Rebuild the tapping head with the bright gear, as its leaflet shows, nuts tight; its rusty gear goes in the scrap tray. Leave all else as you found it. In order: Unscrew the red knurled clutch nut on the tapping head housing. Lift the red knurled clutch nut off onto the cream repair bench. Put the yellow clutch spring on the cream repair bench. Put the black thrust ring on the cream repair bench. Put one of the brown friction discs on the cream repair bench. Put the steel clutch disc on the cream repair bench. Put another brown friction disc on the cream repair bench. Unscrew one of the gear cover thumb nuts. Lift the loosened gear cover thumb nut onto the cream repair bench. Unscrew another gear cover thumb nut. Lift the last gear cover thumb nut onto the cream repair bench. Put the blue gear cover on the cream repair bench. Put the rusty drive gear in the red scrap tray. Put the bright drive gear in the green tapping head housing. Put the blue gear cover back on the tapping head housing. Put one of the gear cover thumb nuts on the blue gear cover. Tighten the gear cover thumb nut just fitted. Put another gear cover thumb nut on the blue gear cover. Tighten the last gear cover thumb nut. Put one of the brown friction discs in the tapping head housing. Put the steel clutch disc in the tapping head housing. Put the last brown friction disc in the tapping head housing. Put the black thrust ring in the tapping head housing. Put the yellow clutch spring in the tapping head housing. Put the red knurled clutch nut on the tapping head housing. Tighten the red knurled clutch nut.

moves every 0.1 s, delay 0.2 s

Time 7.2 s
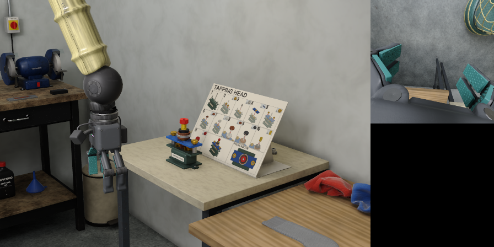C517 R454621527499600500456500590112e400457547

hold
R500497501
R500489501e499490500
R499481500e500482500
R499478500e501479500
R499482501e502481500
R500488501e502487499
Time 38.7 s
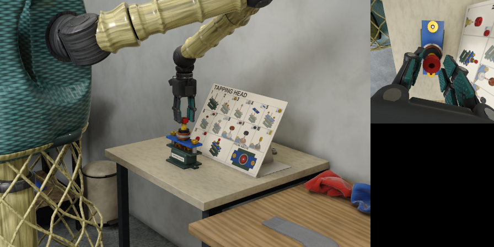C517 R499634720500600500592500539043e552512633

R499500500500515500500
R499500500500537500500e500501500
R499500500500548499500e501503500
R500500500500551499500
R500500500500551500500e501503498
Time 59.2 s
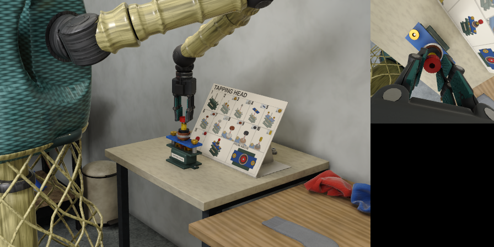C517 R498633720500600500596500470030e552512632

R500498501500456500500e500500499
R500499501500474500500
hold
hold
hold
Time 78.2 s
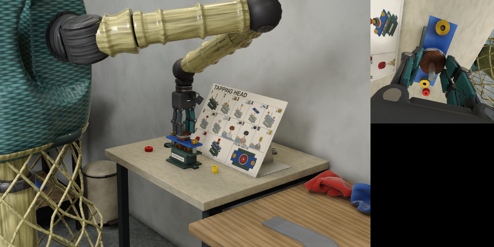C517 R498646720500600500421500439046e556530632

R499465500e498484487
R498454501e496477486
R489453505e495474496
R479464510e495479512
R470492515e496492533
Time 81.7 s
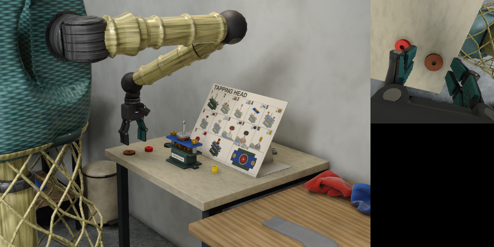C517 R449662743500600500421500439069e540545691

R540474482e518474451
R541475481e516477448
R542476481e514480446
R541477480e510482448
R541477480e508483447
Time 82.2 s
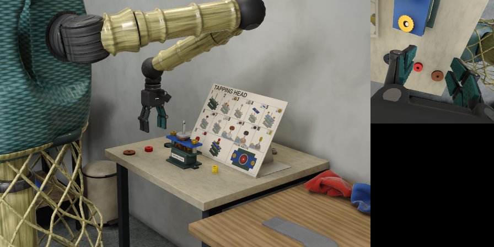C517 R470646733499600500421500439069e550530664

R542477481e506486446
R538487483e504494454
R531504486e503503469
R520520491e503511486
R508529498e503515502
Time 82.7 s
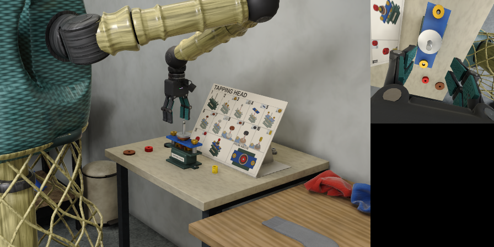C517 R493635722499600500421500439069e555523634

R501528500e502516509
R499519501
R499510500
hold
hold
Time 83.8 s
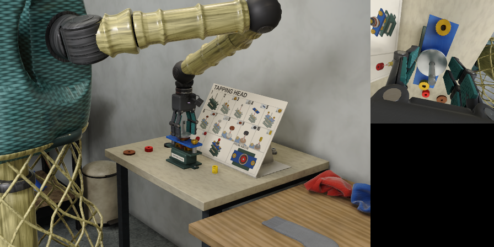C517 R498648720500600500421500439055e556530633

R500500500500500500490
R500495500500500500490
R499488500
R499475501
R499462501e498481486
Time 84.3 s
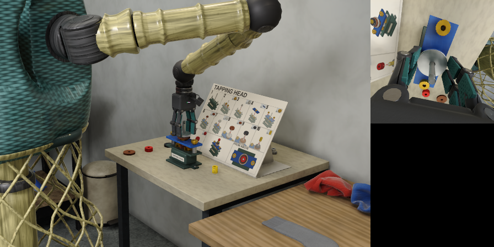C517 R498647720500600500421500439054e556530633

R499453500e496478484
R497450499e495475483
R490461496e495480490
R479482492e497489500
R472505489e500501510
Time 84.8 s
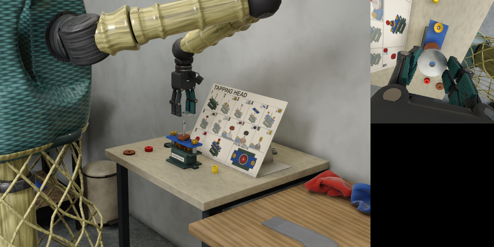C517 R497625719500600500421500439054e554519626

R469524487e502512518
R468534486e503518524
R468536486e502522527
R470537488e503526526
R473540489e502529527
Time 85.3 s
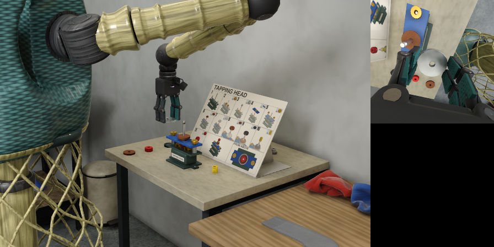C517 R482634712500600500421500439054e554521632

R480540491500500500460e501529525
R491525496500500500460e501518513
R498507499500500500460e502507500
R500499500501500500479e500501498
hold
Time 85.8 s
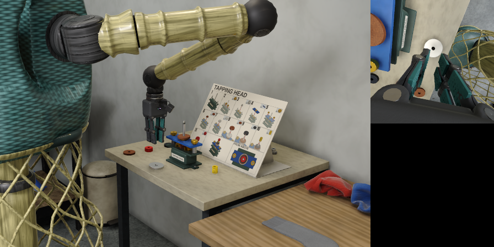C517 R472651708500600499421500439008e555534645

hold
R500500501500500500540
R500500500500500500540
R499500500500500500540
R499499500500500500540
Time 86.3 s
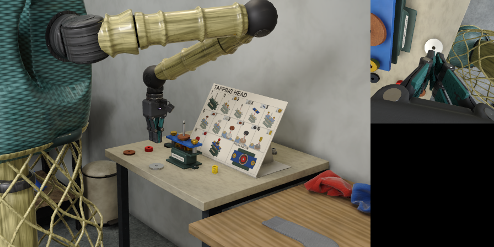C517 R472651708500600500421500439012e555534645

R500499500500500500527
R500500500
hold
hold
R500496501
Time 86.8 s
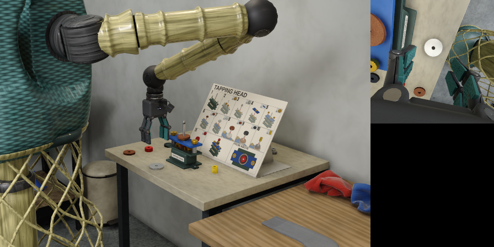C517 R471651708500600500421500439070e555534645

R500488501
R503477502500500500491
R509465504e498475483
R519459508e497473475
R530465513e498476471
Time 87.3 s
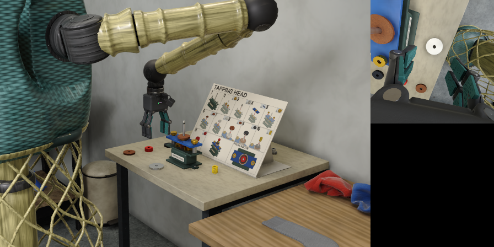C517 R473644709500600500421500439063e555530643

R540476517e498484474
R546487521e499493480
R542502519e500502490
R528524513e503514502
R514539507e504521512
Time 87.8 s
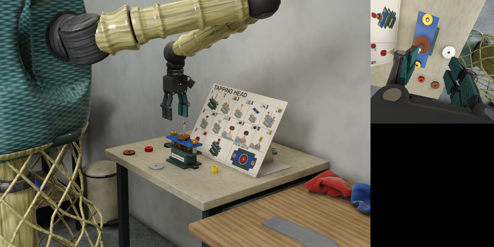C517 R493630717500600500421500439061e554519629

R505542503e504522513
R500534500e502519512
R499522499e501512508
R499512499e500508505
R499505500
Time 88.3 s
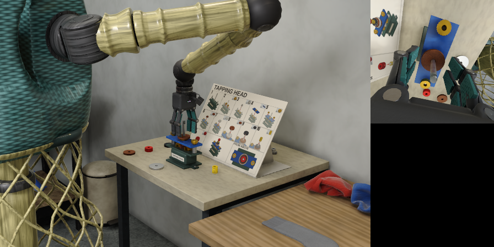C517 R499648720500600500421500439061e556529633

hold
R499500500
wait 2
R499500500500500500460
R499500500500500500460
R500500500500500500460
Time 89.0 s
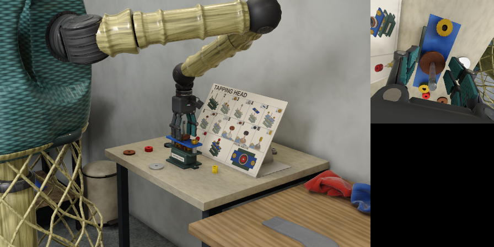C517 R498650720500600500421500439061e556531634

R500499500500500500460
R500499501500500500490
R499493501500503500490
R499484500500508500490
R500471500500512500500e498486490
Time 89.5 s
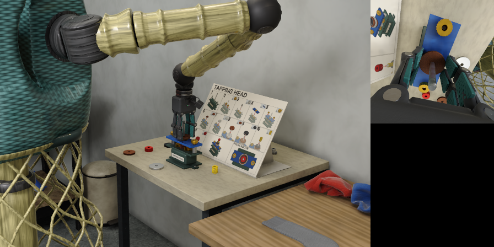C517 R498650720500600500421500439046e556531634

R500458500500515500500e497481485
R499451500500517500500e495477485
R499450500499517500500e495476485
R494451502499517500500e494477491
R487456505500518500500e494477498
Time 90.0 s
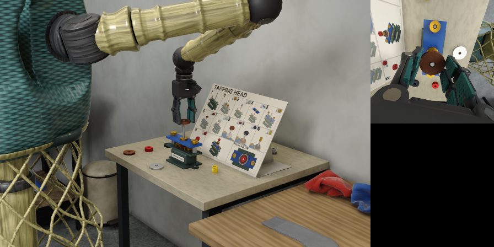C517 R498632720500600501409500459046e555522627

R477483507500518500500e496487517
R469515510499517500500e500501536
R468536511499517500500e501512545
R471541510500517500500e501519543
R472542508501517500500e500524541
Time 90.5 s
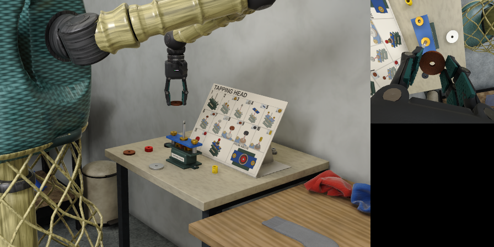C517 R489619722501600500400501492046e553514633

R472542507501517500500e500528539
R472542508501517500500e498531539
R472543509501518501500e496532538
R474544508500518501500e495537535
R475543506500517500500e494540532
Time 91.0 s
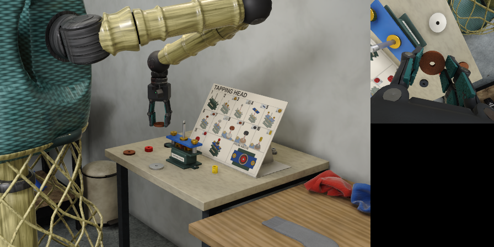C517 R473642727501600500403501525046e552528657

R479545506501514500500e494542526
R483546505501511500500e494542522
R490539503501507500500e494534514
R495528501e496524507
R499517500
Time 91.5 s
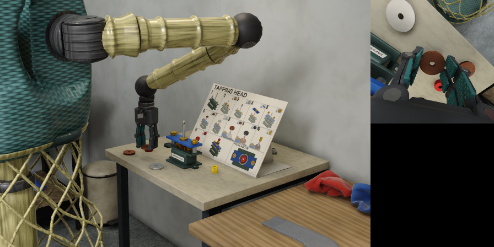C517 R461667731500600499415500552046e548549674

R500509499
R500504500
hold
hold
R500501500500500500515
hold
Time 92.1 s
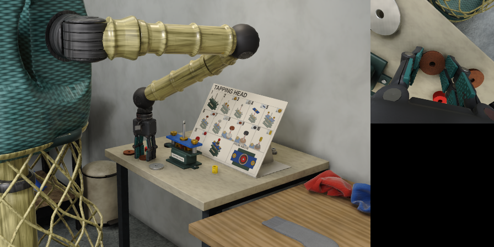C517 R460676731500600500416500554046e547556676

hold
hold
R500496500500504500500
R500489500500514500500
R501479501500525500500e505498488
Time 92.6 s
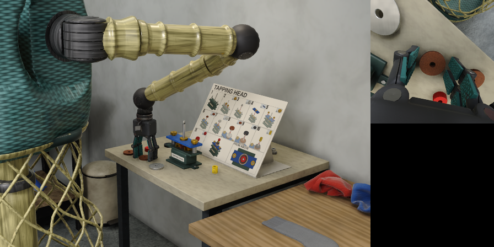C517 R460677731500600500416500554061e547557676

R504466501500535500500e508495480
R510457500500542500473e509488475
R518455501500545500500e510485470
R525459501500546500500e511485466
R533465502500546500500
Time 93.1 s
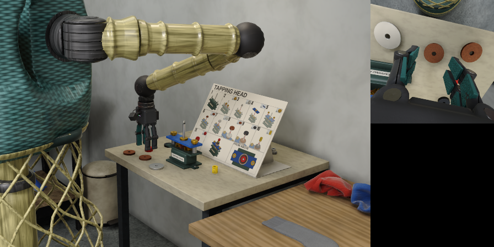C517 R462662731500600500454500589060e551553667

R539471502500542500500e510488460
R544479503500534500500e507492463
R540492503500523500500e505496471
R525510502499511500500e502506487
R511522501e501513498
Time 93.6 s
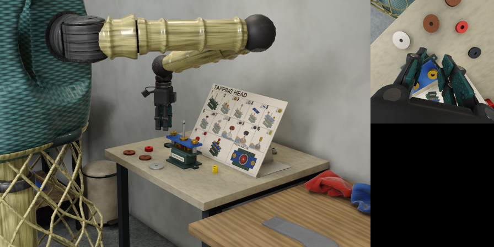C517 R481644732500600500532500595034e556546647

R502520500
R500511501
hold
hold
hold
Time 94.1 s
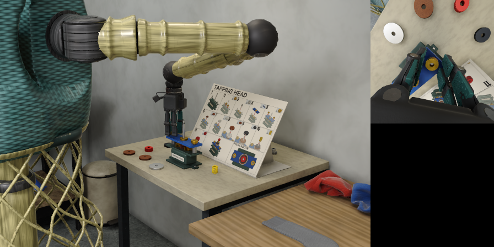C517 R488651733500600499541501591034e556550644

R500500500500500500466
hold
R499500500
hold
R499500500500499500500
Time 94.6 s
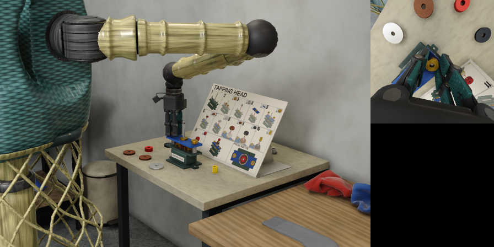C517 R488652733500600499541501591022e556550644

R499500500500483500500
R499500500500462500500e499491505
R499500500500451500500e499493504
R499500500500449500500
R499500500500450500500e499489505
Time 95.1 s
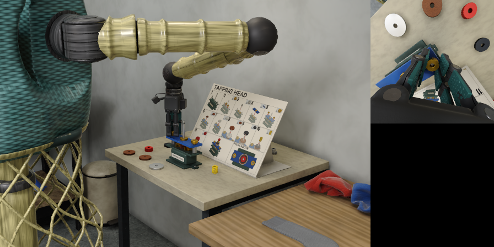C517 R488652733500600500514500599022e556548645

R499500500500450500500e499491504
R499500501500449500500
R499500501500449500500e498488507
R499500501500450500500e499491504
R499500501500450500500e498492505
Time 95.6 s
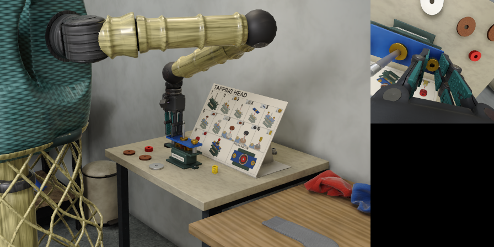C517 R488652733500600500426500568022e556542648

R499500501500449500500e498492505
R499500501500449500500
R499500501500450500500e498488506
R499500501500450500500e498491505
R499500501499450500500e498492506
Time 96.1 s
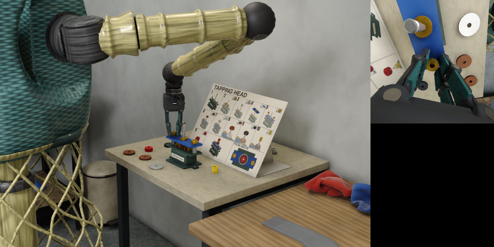C517 R488652733500600500402500478022e555536650

R499500501500449500500
R499500501500449500500e497491506
R499500501500450500500
R499500501500450500500e498491505
R499500501500449500500e497492506
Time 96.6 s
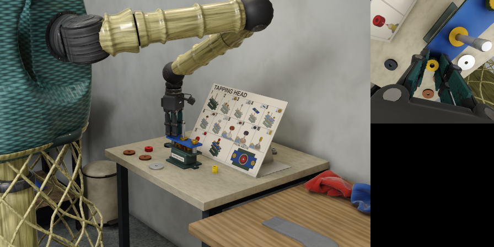C517 R488652733500600500463500407022e553531653

R499500501500449500500e497491506
R499500501500450500500e498491504
R499500501500450500500e498492504
R499500501500449500500e496491507
R499500501500449500500e496491507
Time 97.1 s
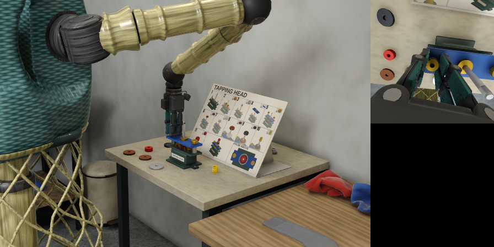C517 R488651733500600500555500417022e552526656

R499500501500450500500e497492505
R499500501500450500500e496492507
R499500501500449499500e488476519
R499500501500448499500e473449537
R499500501500459499500e469449539
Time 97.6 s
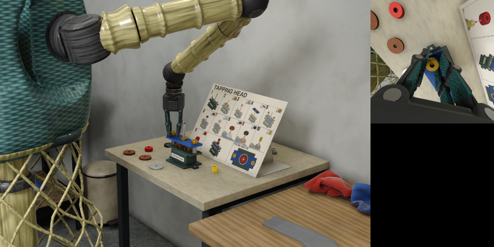C517 R488651733499600500600501498022e550521659

R499499501499481499500
hold
hold
R500499500501500500512
hold
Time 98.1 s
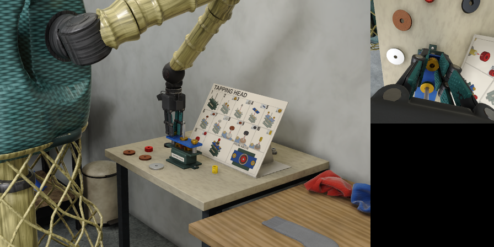C517 R488652733500600499585500552022e540504671

R499500501500500500500
R500500500
R500500500500504500500
R500500500500522500500
R499500500500540500500e502503498
